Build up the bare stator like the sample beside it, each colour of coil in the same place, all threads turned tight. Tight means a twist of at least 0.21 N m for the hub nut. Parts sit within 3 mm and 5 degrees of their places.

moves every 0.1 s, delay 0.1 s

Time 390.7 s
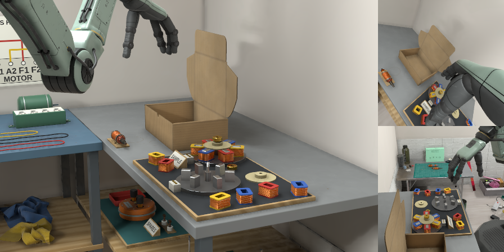C514 R470552671500600500573500568115t519487648i527625649m505626650r484626645e432552586

hold
Rm500498500
Ri497500500m500477498r500488501
Ri495500500m501448482r500451492
Ri493500499m502435455r502430465
Rm502452449r503439437
Rm502478463r504470444
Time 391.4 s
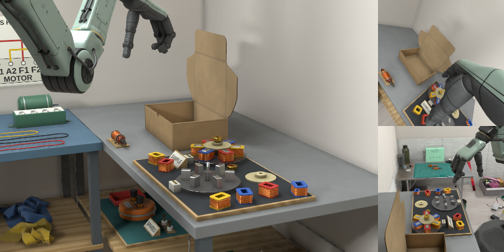C514 R470552671500600500573500568087t519487648i521623649m506564620r483564625e432552586

Rm501495485
Rm501498492r500500491
Ri499500500m500500494r500500497
R502503497500502500500t500503501i500497500
R506507492500506500500t500507501i500494500
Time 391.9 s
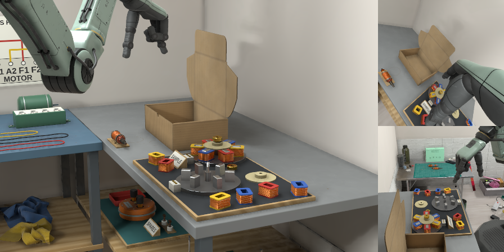C514 R470552670500600500574500568080t520487647i520620650m508552591r487548580e432552586

R510513487500510500500t500510501i500491500
R514519483500514500500t500511501i500491500
R515525482500516500500t500511500i500490500
R514527483500516500500t500511500i500489500
R512528485500516500500t500510500i500489500
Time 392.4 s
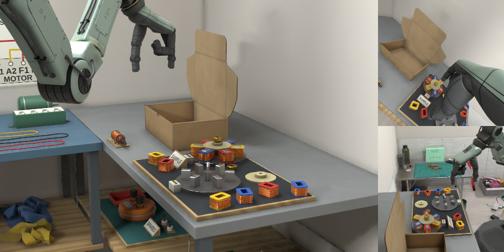C514 R477562662500600500587500549058t520502649i520606650m508553590r487548580e431556580

R510529487499516500500t500510500i500489500
R509531488499516499500t500510500i500495500
R509532489500516499500t500509500i500495500
R507532490500516500500t500498500i500498500
R507532491500516500500t500505499i501489499m500500498r500500498
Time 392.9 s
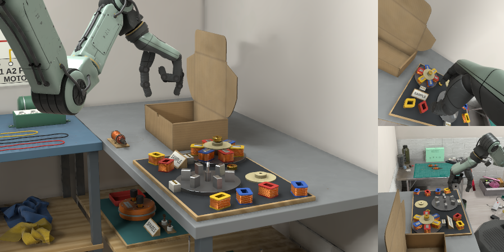C514 R482579656500600500598500520037t520517649i520594650m508553590r487548580e429561574

R506533492500516500500t500500499i500499500m500499500r499500500
R505533493500516499500t500504500i499500500m500500501r500500501
R504533495500516499500t500504500i500499500m500500501r500500501
R503534496500517500500t500503500i500501500
R503534497500517500500t500502500i500501500
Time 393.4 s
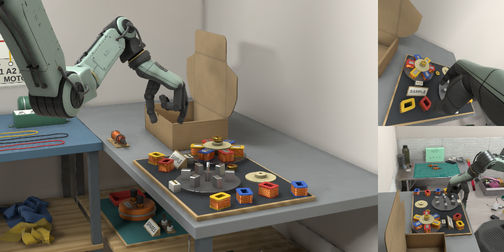C514 R485597652500600500599500489032t520520649i520590650m508552590r487548580e428563572

R502533497500516500500
R501532497500515500500
R501530498500514500500
R501524500500511500500
R500518500500507500500
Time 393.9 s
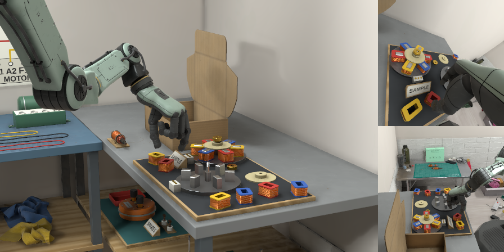C514 R486615651500600500592500460032t520521649i520592650m508552589r487548580e429560576

R500510500500504500500
hold
R500500499
hold
hold
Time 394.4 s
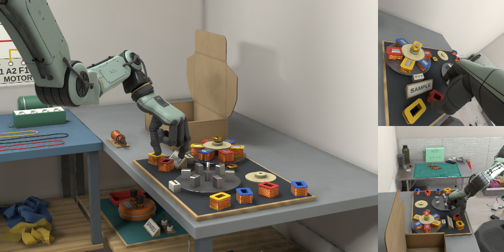C514 R486619651500600500590500456032t520521649i520592650m508552589r487548580e430558579

R499500500500499500500
R497499499
R495500497500498500500
R494502497500498500500
R496504498500498500500
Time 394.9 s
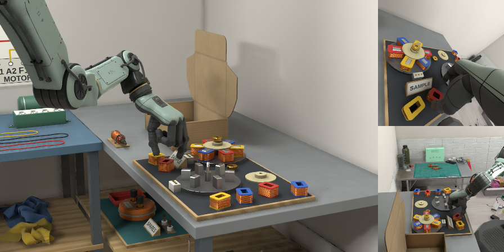C514 R485619650500600500591500458032t520521649i520592650m508552589r487548580e429559577

R498504499
R500503500
R500501500
hold
hold
R500501500
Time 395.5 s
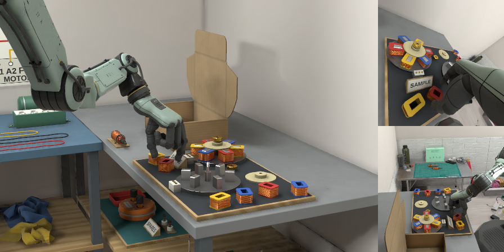C514 R484620649500600500591500459032t520521649i520592650m508552589r487548580e429560576

R500504500
R500508500
R500513500
R500515500t500501500i500498500
R500512500t500505500i500495500
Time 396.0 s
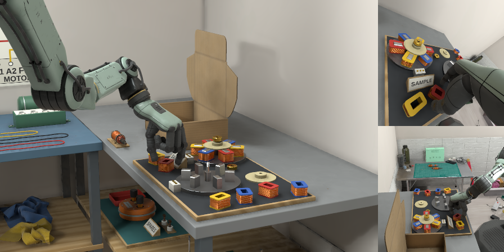C514 R484624649500600500591500459032t520521649i520592650m508552589r487548580e429560576

R500508500t500508500i500492500
Rt500511500i500490500
Rt500503500i500496500
Rt500504499i501493499m500500499r500500499
Rt501510498i502486497m500500496r500500497
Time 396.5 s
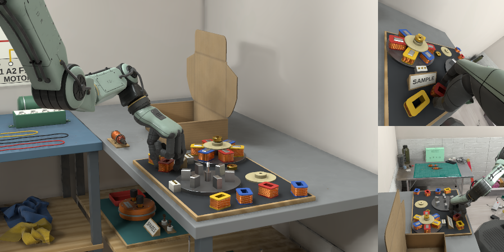C514 R484627649500600500591500459020t520530649i520585650m508552589r487548580e429559577

Rt501517496i503480495r500500496
Rm500500496
Rt501515496i502483496m500500496r500500496
Rm500500496
R500499500m500500496r500500497
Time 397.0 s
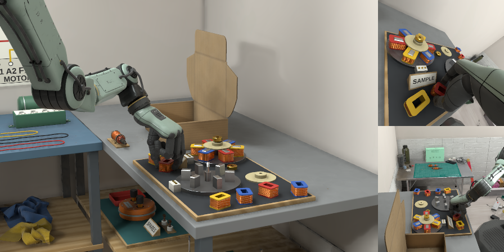C514 R484627649500600500591500459014t520533648i520580650m508552583r487548574e429559577

R500492500500498500500m500500496r500501497
R503483498500495500500
R510479492500488500500m500500497r500501497
R518480486500480500500
R523483481500476500500m500501498r500501498
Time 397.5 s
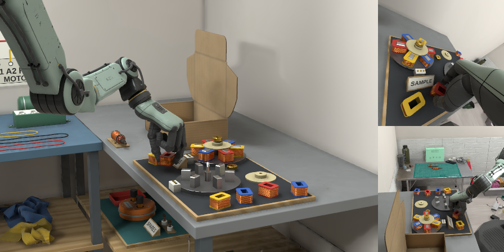C514 R487620647500600500596500472014t520532648i520580650m508552578r487549570e428564568

R525486480500475500500
R525489479500475500500m500502498r500502498
R525491479500475500500
R524494480501476500500
R522498482501478499500
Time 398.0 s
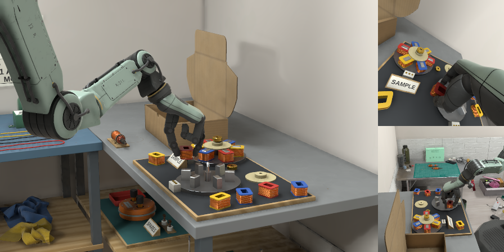C514 R499614637500600499599501515015t520532648i520580650m508554576r487551568e429570554

R516504487500484499500
R508508493500491500500
R502506498500496500500
hold
R500500500
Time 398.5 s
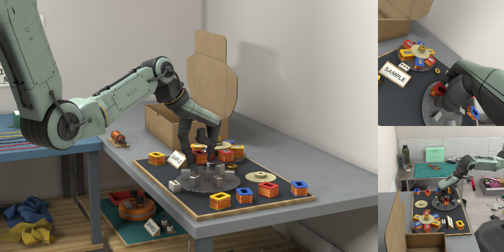C514 R506616632500600500592500539016t520532648i520580650m508555575r487552567e430572547

hold
hold
R500501500
R501502501500501500500
R501504501
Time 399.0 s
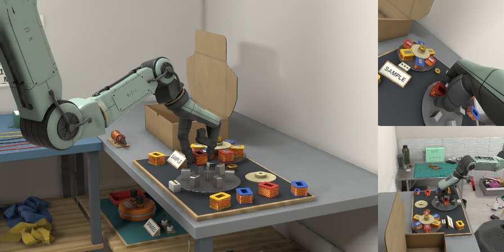C514 R506616632500600500592500539016t520532648i520580650m508555575r487552567e430572547

R500505500
R500505499
R500506499
R500508500
R500509500
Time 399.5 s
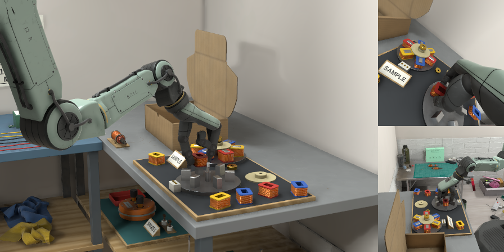C514 R506618632500600500592500539016t520532648i520580650m508555575r487552567e430572547

R501496501
hold
hold
hold
hold
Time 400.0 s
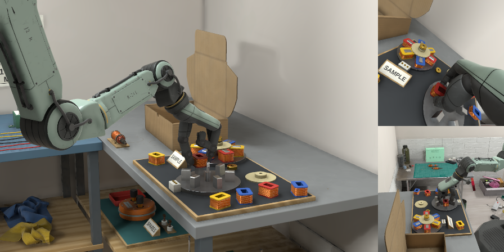C514 R506618632500600500592500539016t520532648i520579650m508555575r487552567e430572547

R500500500
R500499499
R500497499
R500496500
R500495500
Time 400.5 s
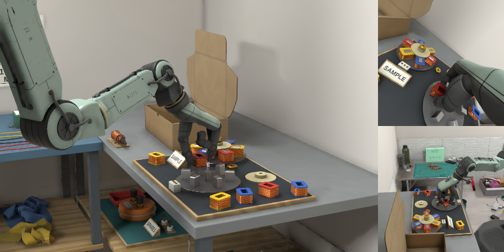C514 R506618632500600500592500539016t520532648i520579650m508555575r487552567e430572547

R500496500
hold
hold
hold
R499501501
R499502501
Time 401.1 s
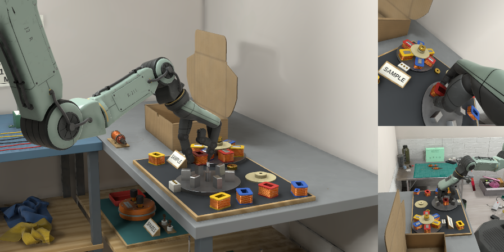C514 R506617632500600500592500539016t520532648i520579650m508555575r487552567e430572547

R500503500
R500504500t502517496i502485496
R500505500
R500506500
R500506500
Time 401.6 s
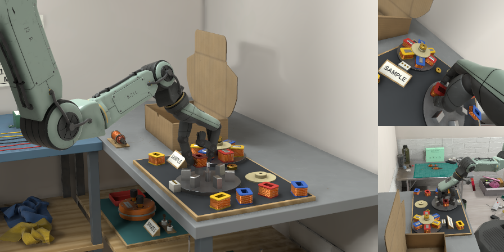C514 R506619632500600500592500539016t520532648i520579650m508555575r487552567e430572547

R500506500
R500506500
R500506500
R500506500
R500506500
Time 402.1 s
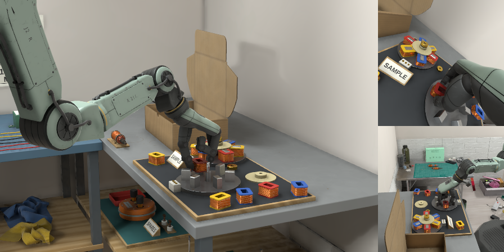C514 R506622632500600500592500539016t520532648i520579650m508555575r487552567e430573547

R500506500
R500505500
R500505500t501508498i501492498
Rt500499500i500499500
R500502500i500501500
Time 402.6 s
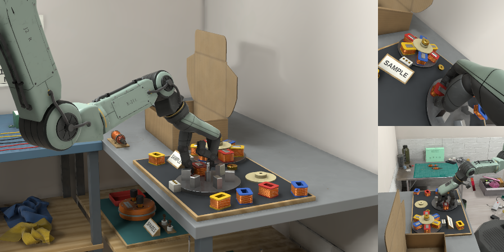C514 R506624632500600500592500539016t520531648i520579650m508555575r487552567e430573546

Ri500501500
Rt500500499i500502500
Rt500499500i500502500
Rt500497500i499505500
Ri499505500
Ri499506501
R499496501
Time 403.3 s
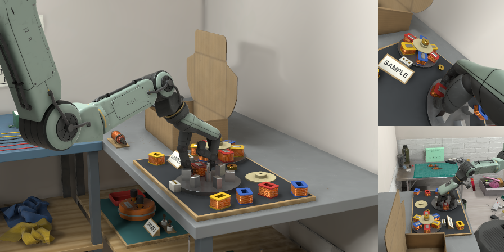C514 R506624632500600500592500539021t519528648i520582649m508555575r487552567e430573546

R498487502
R491481510500497500500i500502500m500499504r500499503
R479483523500494500500m500499507r500499506
R470488533500492500500i500500499r500499507
R467493537500491500500t500499501m500500507r500499507
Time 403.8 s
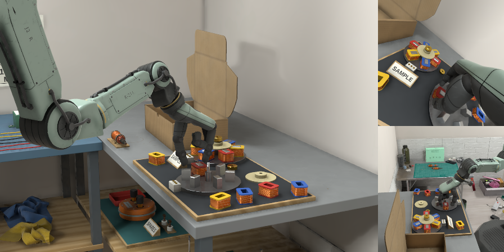C514 R502618637500600500590500543024t519527648i519587650m508554579r487551570e429572548

R467496537500491500500m500500507r500499506
R467499536500491501500m500500503r500498505
R469501535500491501500i500500501m500500503
R470504533500491500500m500500502
R477507526501493500500
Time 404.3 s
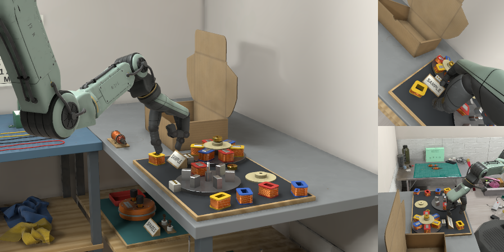C514 R484616657500600499582500557025t519526649i519587650m508553586r487548579e427569558

R486511515501496501500i500499500m500500502
R494509506501498501500
hold
hold
hold
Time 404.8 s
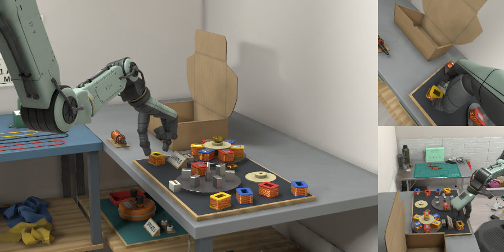C514 R476620665500600500577500563025t519525649i520587650m508553589r487548579e426568561

hold
R500504501
R500508501
R500512501
R500515500t500503500i500497500
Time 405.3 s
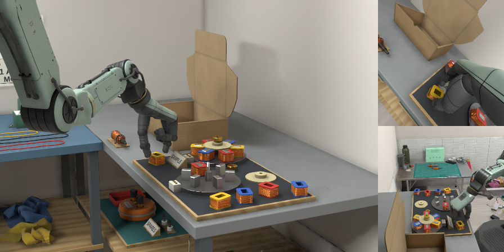C514 R477622665500600500577500563025t519525649i520587650m508553589r487548579e426568561

R500513500t500507500i500494500
R500508500
R500503500t500506500i501494500
Rt500503499i500497499
Rt501508498i502491498m500500498r500501498
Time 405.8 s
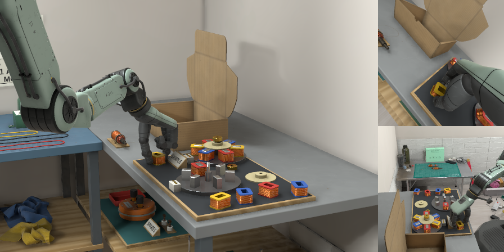C514 R477627665500600500578500563017t519532649i520582651m508553589r487548579e426568561

Rt501514496i502484496m500499496r500500496
Rt502517495i503482495
Rt501515496m500500496r500500496
R500500498t501516496i503481495m500500496r500500497
R503495492500499500500m500500496r500500497
R508489483500497500500m500500496r500501497
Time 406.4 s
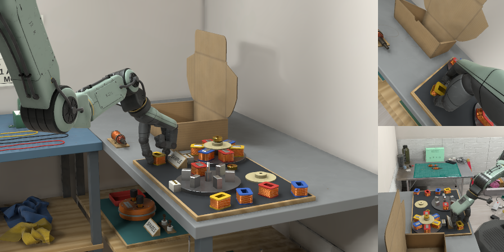C514 R477627665500600500577500563014t520534648i521581650m508553584r487549574e426568561

R516484469500493500500
R522484457500489500500m500500496r500501497
R523485454500485500500
R521487456500481500500m500501497r500501497
R520490460499479500500
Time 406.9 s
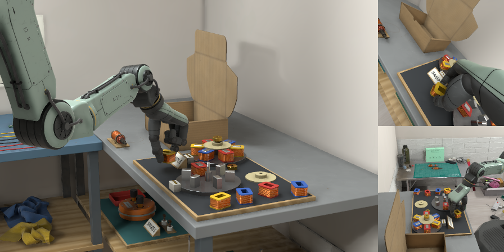C514 R485620647500600500566499575014t519533649i521580650m508553578r487550570e426573547

R518492463499478500500
R517493466500477500500t502517495m500501499r500501499
R517494467500476500500
R515496471499478500500
R510500481499484500500
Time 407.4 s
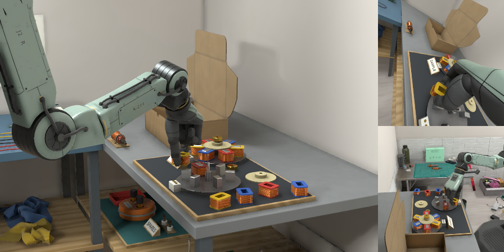C514 R495616627501600501529499596015t520533648i520580650m508554576r487551568e429575538

R505503491499491501500
R502503497
R501501499
hold
hold
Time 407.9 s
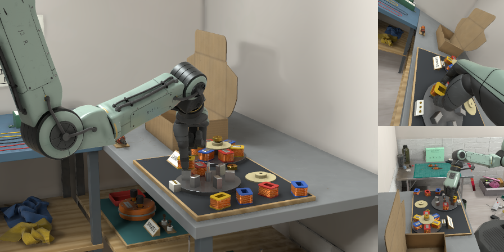C514 R498616621500600500513500599015t520533648i520580650m508554576r487551567e433574538

hold
R501501500
R501502499
R500503499
R500505499
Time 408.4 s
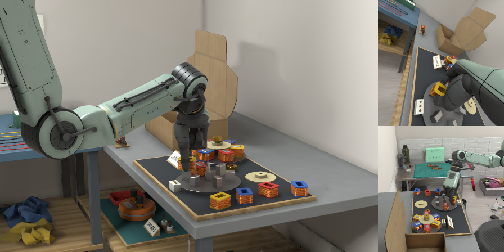C514 R498617621500600500513500599015t520533648i520580650m508554576r487551567e433574538

R500506500
R500505500
R500505500
R500506500
R500506500
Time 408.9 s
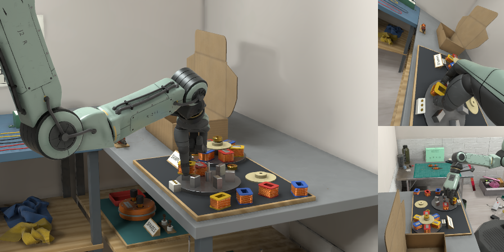C514 R498620621500600500513500599015t520533648i520580650m508554576r487551567e432574537

R500506500
R500505500
R500505500
R500505500
R500506500t502516496i502483496
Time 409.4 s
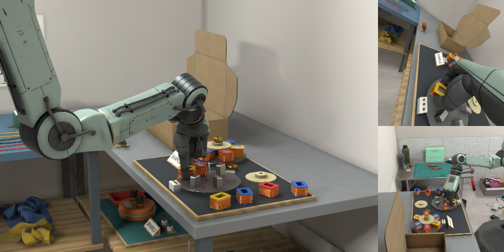C514 R498623621500600500513500599015t520533648i520580650m508554576r487551567e432574537

R500505500t501508498i501492498
R500503500t500499500i501500500
Ri500501500
Ri500501500
Rt500499500i500501500
Ri500502500
Rt500496500i499505500
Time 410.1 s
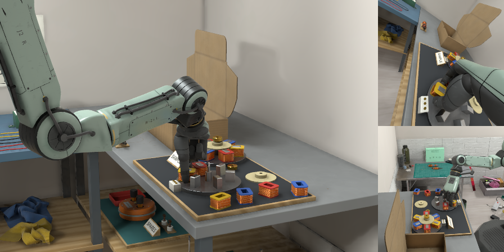C514 R498624621500600500513500599018t520531648i521581650m508554576r487551567e432574537

Ri499505500
Rt500496500i499505500
R500494500t500497500i500504500
R500483499500499500500t500497500i500504500
R506480489500492500500t500496500i500503500m500499505r500498505
R514486473500482500500t500497500i500501500m500499507r500499506
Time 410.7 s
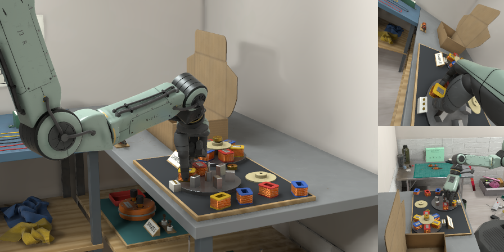C514 R498621620500600500513500599025t520526648i520588650m508554576r487551567e432574537

R520493462500475500500m500500507r500499506
R523498457499473500500t497495501m500500507r500499507
R523500457499472501500m499499506r500499506
R523501457499472501500t499500500m499499505r500499505
R521502459499473500500
